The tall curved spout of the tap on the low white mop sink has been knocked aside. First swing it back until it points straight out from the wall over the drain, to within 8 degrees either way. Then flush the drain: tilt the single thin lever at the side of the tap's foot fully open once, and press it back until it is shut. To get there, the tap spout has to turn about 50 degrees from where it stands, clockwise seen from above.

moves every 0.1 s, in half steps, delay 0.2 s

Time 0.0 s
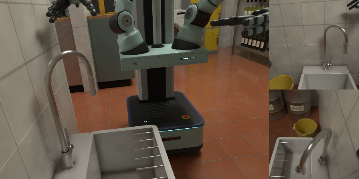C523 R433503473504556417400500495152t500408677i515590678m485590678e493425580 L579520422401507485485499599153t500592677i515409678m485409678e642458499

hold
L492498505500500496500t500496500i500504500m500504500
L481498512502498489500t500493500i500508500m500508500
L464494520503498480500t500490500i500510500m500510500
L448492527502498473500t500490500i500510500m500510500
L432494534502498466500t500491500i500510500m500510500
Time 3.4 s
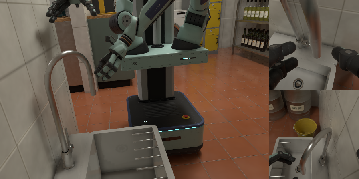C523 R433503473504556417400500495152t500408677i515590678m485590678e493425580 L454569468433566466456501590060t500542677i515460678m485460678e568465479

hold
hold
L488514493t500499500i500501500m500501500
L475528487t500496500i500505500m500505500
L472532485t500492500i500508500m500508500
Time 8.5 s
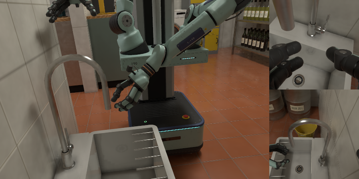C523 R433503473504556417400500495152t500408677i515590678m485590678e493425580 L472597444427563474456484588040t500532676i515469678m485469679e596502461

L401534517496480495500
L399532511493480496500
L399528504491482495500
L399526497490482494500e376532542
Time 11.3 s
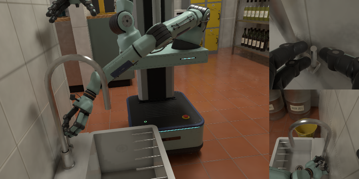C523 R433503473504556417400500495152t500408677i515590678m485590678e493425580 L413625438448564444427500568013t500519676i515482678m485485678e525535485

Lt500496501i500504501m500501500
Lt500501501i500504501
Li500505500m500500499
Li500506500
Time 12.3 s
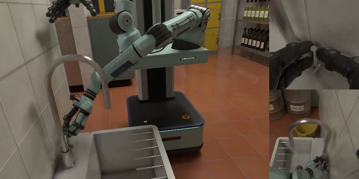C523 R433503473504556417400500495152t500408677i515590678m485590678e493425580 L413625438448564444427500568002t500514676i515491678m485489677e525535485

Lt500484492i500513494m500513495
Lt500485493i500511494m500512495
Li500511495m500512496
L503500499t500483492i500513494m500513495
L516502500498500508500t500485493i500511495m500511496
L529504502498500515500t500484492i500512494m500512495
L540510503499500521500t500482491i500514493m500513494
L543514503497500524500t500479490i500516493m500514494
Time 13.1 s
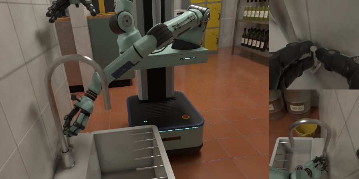C523 R433503473504556417400501495152t500408677i515590678m485590678e493425580 L416626438445561443427497568001t500514676i515491678m485491677e529535482

L545520504499500525500t500479489i500516492
L543524503499500525500e558542474
L538526502497500524500t500480490i500515493m500514494e544536485
L534528502498500522500e531534491
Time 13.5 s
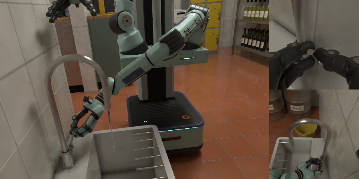C523 R433503473504556417400500495152t500408677i515590678m485590678e493425580 L424628439435550442428485568000t500512675i515493677m485491677e541543475

L529526502498500518500e526532495
L522524502499500513500e517528499
L520524503
L520522503502498501500
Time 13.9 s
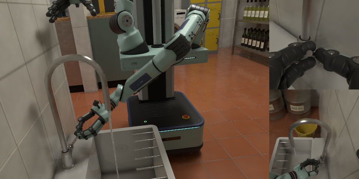C523 R433503473504556417400500496152t500408677i515590678m485590678e493425580 L427631439429539442431477569000t500513676i515495677m485493677e546548475

L520522503
hold
hold
L511512502504498490500
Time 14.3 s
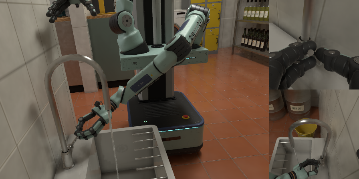C523 R433503473504556417400500495152t500408677i515590678m485590678e493425580 L427631439428538442432476569000t500514676i515495677m485493677e546549474

L500502500503498483500
L488492500504498479500
L475482499503498476500
L464476494501498475500m500514493
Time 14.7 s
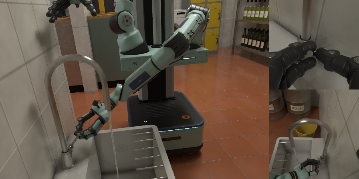C523 R434503473504556417400500495152t500408677i515590678m485590678e493425580 L427630439431544442430481569000t500513675i515495677m485493677e544545475

L456474492500498477500t500483492m500517492
L451478491500498477500m500516493
L449482492499500478500
L449488492500500481500
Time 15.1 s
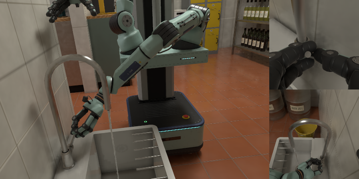C523 R433502473504556417400500496152t500408677i515590678m485590678e493425580 L420627439443559443427494568000t500510674i515495676m485489676e529530482

L452492494500500484500
L459496494499500486500
L465500495498500492500
L476500497498500499500
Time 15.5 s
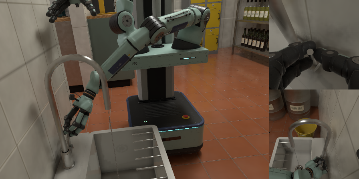C523 R433503473504556417400500496152t500408677i515590678m485590678e493425580 L413626438452568444427504568000t500510675i515494677m485487676e517527492

Lt500483491
hold
hold
hold
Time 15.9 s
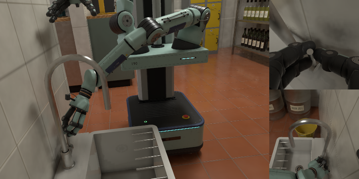C523 R433503473504556417400500495152t500408677i515590678m485590678e493425580 L412626438455569444426506568000t500510675i515494677m485486676e516528494

L489500498498500508500t500490495i500508496m500512497
L497500498497500512500t500498499i500502499m500503500
L502500497499502513500t500501500i500500499m500500501
L505498499497502512500i500500499m500500501
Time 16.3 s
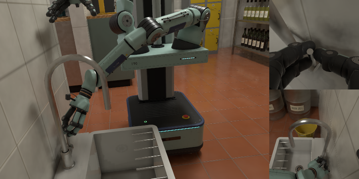C523 R433503473504556417400500496152t500408677i515590678m485590678e493425580 L412626438453568444426505567000t500510675i515493678m485486676e516528493

L507494504t500500499i500500499m500499500
L513486510500500504500t500500499
L521474520t500502499i500499499m500496499
L530462528t500508500i500493498m500491501
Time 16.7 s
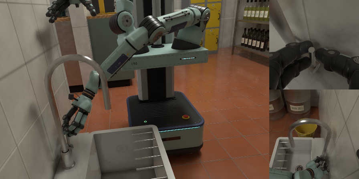C523 R433503473504556417400501495152t500408677i515590678m485590678e493425580 L413625439449565443426502568004t500513675i515488679m485484677e518527491

L535448535t500514501i500487498m500487502
L539436536t500515502i500483499m500486502
L540428534500500500500t500513501i500485500m500486501
L538426530t500511501i500488501m500487501
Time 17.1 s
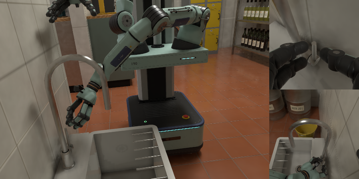C523 R433503473504556417400501495152t500408677i515590678m485590678e493425580 L419616444448564444426501568024t500523676i515479677m485475677e523516487

L534430525500500500500t500511500i500490501m500487500
L530436520t500512500i500489501m500488500
L526444516t500512500i500489500m500488500
L520452513t500512500i500488500m500488500
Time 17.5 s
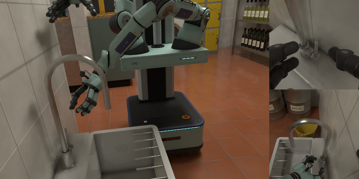C523 R433503473504556417400501495152t500408677i515590678m485590678e493425580 L427601450448564443427500568054t500538677i515464678m485459678e529500484

L515462509t500511500i500488500m500488500
L510472506t500511500i500488500m500488500
L507486504t500511500i500488500m500488500
Lt500512500i500488500m500488500
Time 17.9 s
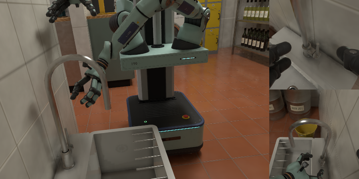C523 R433503473504556417400501495152t500408677i515590678m485590678e493425580 L431591453448564444427500568086t500554677i515448678m485443679e534488484

Lt500512500i500488500m500489500
Lt500512500i500489500m500489500
Lt500513500i500489499m500489499
Lt500510500i500489499m500488499
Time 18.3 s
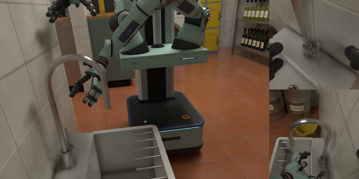C523 R433503473504556417400500495152t500408677i515590678m485590678e493425580 L431591453448564444427500568115t500568677i515433679m485429679e534488484

Lt500507500i500488499m500488499
Lt500509500i500488500m500491500
Lt500511500i500490500m500492500
Lt500510500i500493501
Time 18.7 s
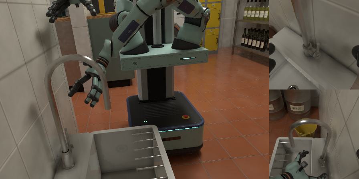C523 R433503473504556417400500495152t500408677i515590678m485590678e493425580 L431591453448564444427500568141t500580677i515419678m485414678e534488484

Li500494500
Lt500504500
hold
hold
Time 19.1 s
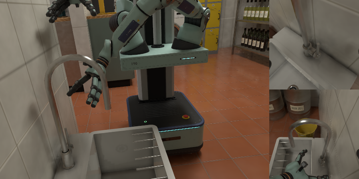C523 R433503473504556417400500495152t500408677i515590678m485590678e493425580 L431591453448564444427500568153t500590677i515410678m485409678e534488484

hold
hold
hold
hold
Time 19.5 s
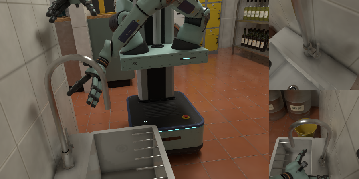C523 R433503473504556417400500495152t500408677i515590678m485590678e493425580 L431591453448564444427500568153t500592677i515409678m485409678e534488484

hold
hold
hold
hold
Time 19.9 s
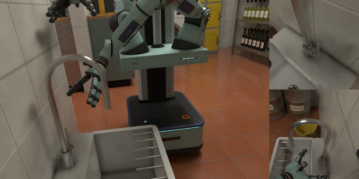C523 R433503473504556417400500495152t500408677i515590678m485590678e493425580 L431591453448564444427500568153t500592677i515409678m485409678e534488484

hold
hold
hold
hold
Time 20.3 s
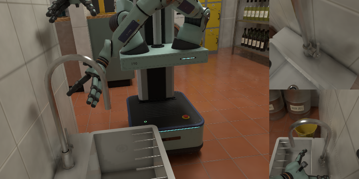C523 R433503473504556417400500495152t500408677i515590678m485590678e493425580 L431591453448564444427500568153t500592677i515409678m485409678e534488484

done
